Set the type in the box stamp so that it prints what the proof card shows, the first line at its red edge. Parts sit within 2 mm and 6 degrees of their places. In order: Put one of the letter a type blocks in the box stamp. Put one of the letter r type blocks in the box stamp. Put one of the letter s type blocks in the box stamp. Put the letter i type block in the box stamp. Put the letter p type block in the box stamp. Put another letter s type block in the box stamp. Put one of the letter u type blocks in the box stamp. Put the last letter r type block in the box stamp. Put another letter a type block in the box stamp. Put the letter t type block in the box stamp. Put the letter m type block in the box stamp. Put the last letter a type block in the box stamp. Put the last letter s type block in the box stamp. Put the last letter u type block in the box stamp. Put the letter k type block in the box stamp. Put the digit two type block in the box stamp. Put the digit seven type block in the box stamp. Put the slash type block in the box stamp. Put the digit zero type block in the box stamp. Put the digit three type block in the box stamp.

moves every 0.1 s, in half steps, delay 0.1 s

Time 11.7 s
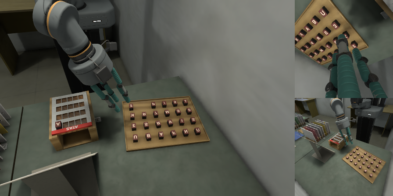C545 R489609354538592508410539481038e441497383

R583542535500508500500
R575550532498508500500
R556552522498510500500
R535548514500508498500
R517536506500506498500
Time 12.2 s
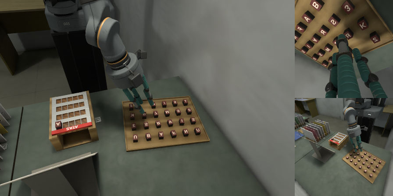C545 R508621363538592505408538489038e458503385

R506524501498504498500
R502510498498502500500
hold
hold
R498500500
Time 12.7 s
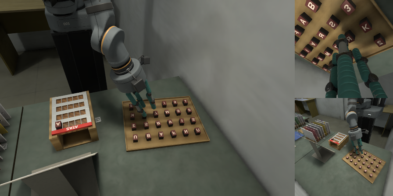C545 R510626364539592504408539491038e461507384

hold
hold
R500514496502500498500
R499528494
R499528494502502498500
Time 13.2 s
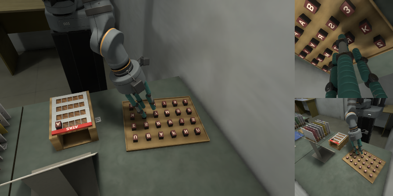C545 R509628363539592504408539491038e461508383

R500518498
hold
hold
hold
R500500500500500500487
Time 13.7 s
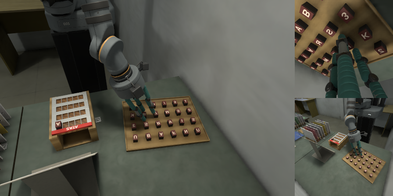C545 R509631363540592505409540492038e461512381

R500500500
hold
hold
hold
hold
R500488500500500500494
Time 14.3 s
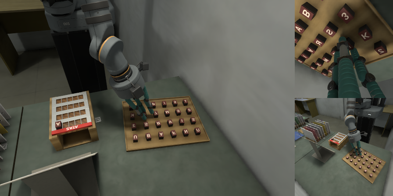C545 R509631363540592505409540492027e461512381

R498474500
R494456497500498500500
R487444495500496500500
R465436488500492500505
R444434478502492500500
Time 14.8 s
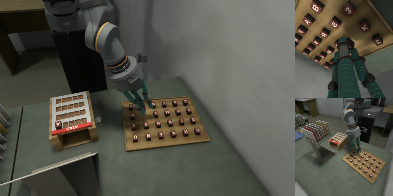C545 R507621362540592505409540490026e458505384

R425442470502492500500
R417454467502492502500
R413464465500490502500
R412472462500490502500
R408478462500492500500
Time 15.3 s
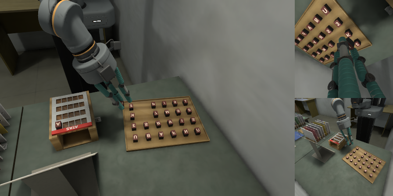C545 R487607353539592508410539482026e442497384

R408484462500492500500
R408488462500492500500
R410494462500492500500
R410500462500492500500
R413504465500492502500
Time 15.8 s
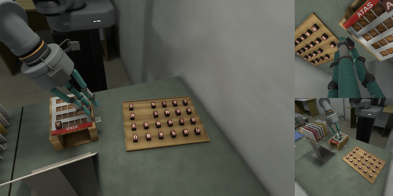C545 R465604343538592510411540476026e426498379

R429510470500492502500
R446514478500492500500
R467516486500492500500
R481514492
R494510497
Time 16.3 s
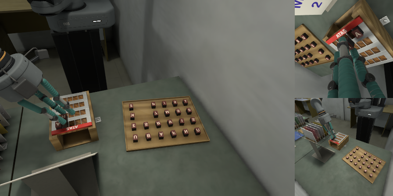C545 R447607336537592514414540469026e415504373

hold
hold
hold
R500502500
R500506498
R500510498
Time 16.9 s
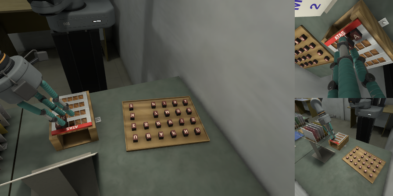C545 R447608336537592514413540469026e415504373

R500512498
R500512500
R500512500
R502512500
R500512500
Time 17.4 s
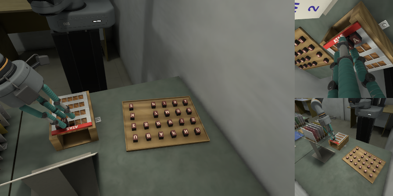C545 R447611335537592514413540469026e415506371

R500510500
R500508500
hold
hold
R500500500500500500510
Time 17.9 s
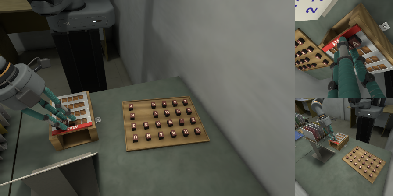C545 R447613335537592514413540469026e415507370

R500500500500500500504
hold
hold
hold
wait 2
R500488500
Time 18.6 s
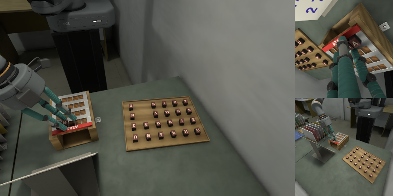C545 R447613335537592514413540469031e415507371

R504474500
R523464507
R547464511
R578474519500502500500
R598488523500504500508
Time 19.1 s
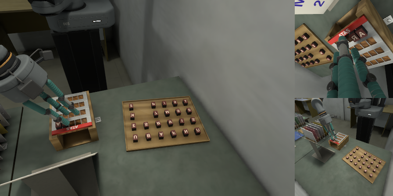C545 R452606337537592513413540469031e418503374

R610500526500504500500
R610508526500504500500
R608514526500504500500
R606518525500504500500
R604526523500506500500
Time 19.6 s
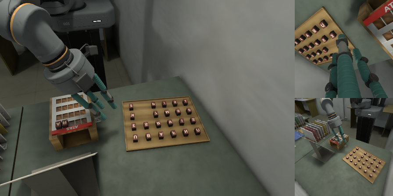C545 R480606344537592512412539472039e436501378

R602534523
R596544520498504500500
R584552519498504498500
R563554515498504498500
R540552506498506500500
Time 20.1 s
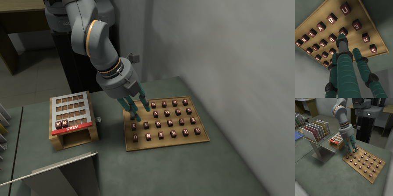C545 R506617351537592511411539476039e455508379

R518540502
R506526501
R500512498
R498504498
hold
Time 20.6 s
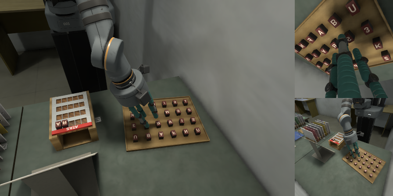C545 R511626352537592509410539478039e461514377

hold
R500514498502502498500
R501526494
R501526494502500498500
R500516496
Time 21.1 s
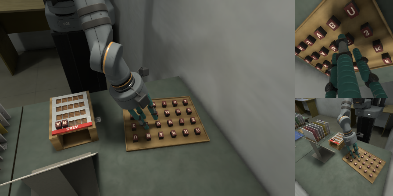C545 R511629351538592510411539479039e461517376

R500508500
hold
hold
R500500500500500500486
hold
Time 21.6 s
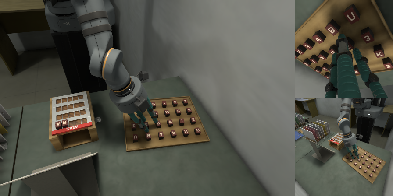C545 R511631351539592510411540479039e461519375

hold
hold
hold
hold
R500486500500500500495
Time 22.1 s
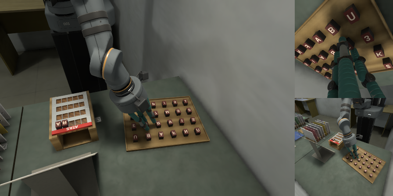C545 R511631351539592510411540479027e461519375

R498472500
R492454499500498500500
R482440496
R459430492500496500505
R435430487
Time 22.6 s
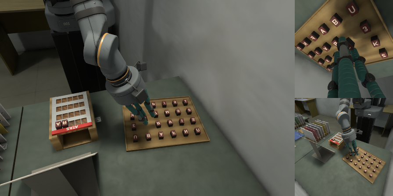C545 R509620350539592510411540478026e458512377

R417440483502496500500
R407452482502496502500
R402464479502494502500
R398474479502494500500
R396482477500496500500
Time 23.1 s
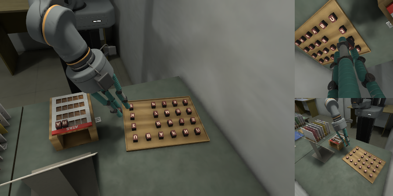C545 R486606345538592511412540474026e442501379

R394488478500496500500
R398494479502496500500
R404500480502496502500
R419510483500496502500
R439514487500496500500
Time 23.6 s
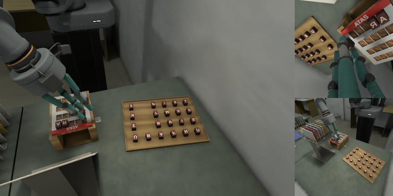C545 R461604339538592513413540472026e424501376

R461516492500496500500
R478516496
R494512499
hold
hold
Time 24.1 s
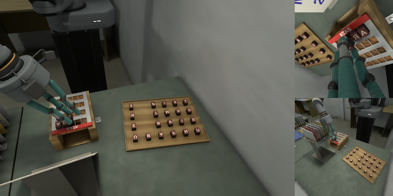C545 R451608337537592514414540469026e418504373

hold
R500500500
R500504500
R500510500500498500500
R502512498
R502512498
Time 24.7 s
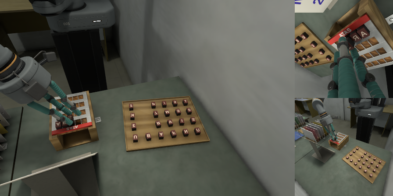C545 R451609337537592514414540469026e418504373

R500512500
R500512500
R500510500
R500510500
R500510500
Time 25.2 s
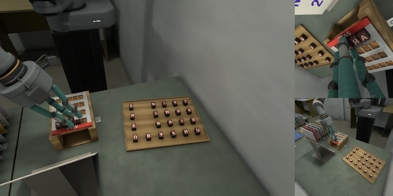C545 R452612337537592514414540469026e418506371

R500500500
hold
hold
hold
hold
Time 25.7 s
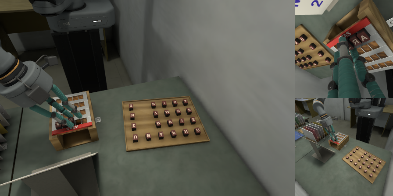C545 R452612337537592514414540469026e418506372

hold
R500496500
R500492500
R500492500
hold
R500500500
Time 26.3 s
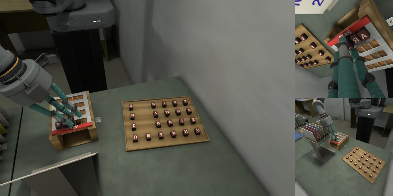C545 R452610337537592514414540468026e418505372

hold
hold
R498500500502500500500
R498500500502500498500
R500504500
R500506500
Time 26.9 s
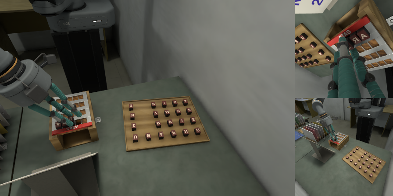C545 R451610337538591515414541469026e418506372

R500506500
R500506500
R500506500
R500506500
R500506500
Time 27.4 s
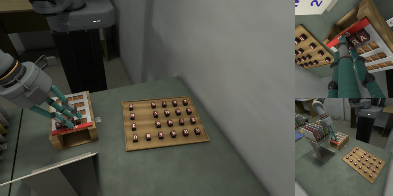C545 R451612337538591515414541469026e418506371

R500506500
R500504500
hold
hold
R500500500500500500510
R500500500500500500504
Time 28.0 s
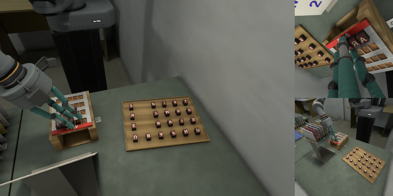C545 R451613337538591515414541469026e418507371

hold
hold
hold
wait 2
R500488500
R504476500
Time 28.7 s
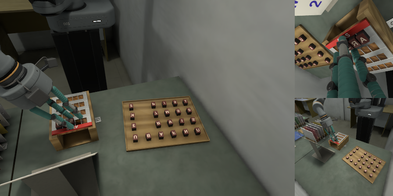C545 R451613337538591515414541469031e418507371

R522470504500502500500
R547472509500504500500
R575480516500506502500
R593488518500506502508
R600494521500506500500
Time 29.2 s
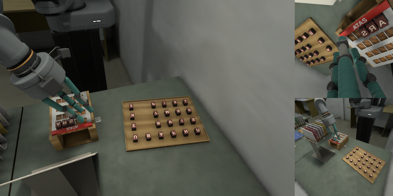C545 R463606340538592514413540472031e424502375

R600498521500508500500
R601502519500508500500
R601506519500508500500
R601508519498508500500
R600510521498508500500
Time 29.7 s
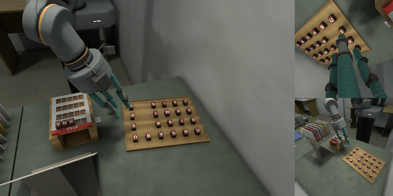C545 R487606345538592511411540477039e441501379

R600512521498508500500
R601514519498508500500
R601516519500508500500
R599520519500508500500
R597524518498508500500
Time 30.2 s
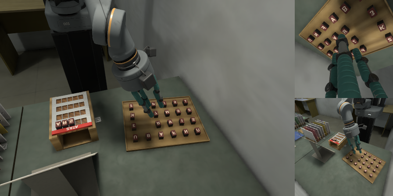C545 R517610352538592508409539485039e460505383

R595528518498508498500
R591534518498508498500
R583540515498508498500
R565542511498508500500
R544542507498508500500
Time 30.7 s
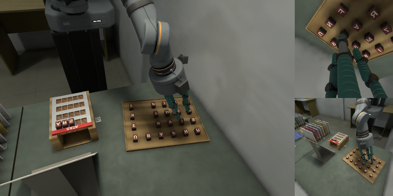C545 R539619356538592505408539490039e478515387

R522532502498506498500
R508522499498504498500
R500510498
R500504500
hold
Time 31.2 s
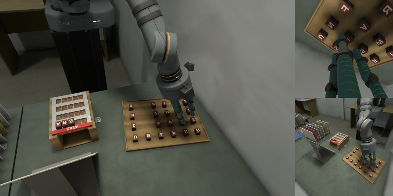C545 R545626358539592503408539494039e483521387

hold
R500514496
R501526492502500500500
R503526492
R500518496
R500508502
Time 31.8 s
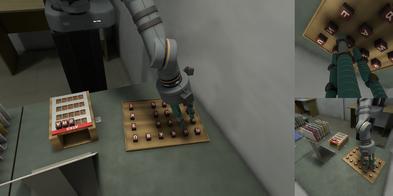C545 R546630356539592503408539495039e484525386

hold
hold
R500500500500502500486
hold
R500500500
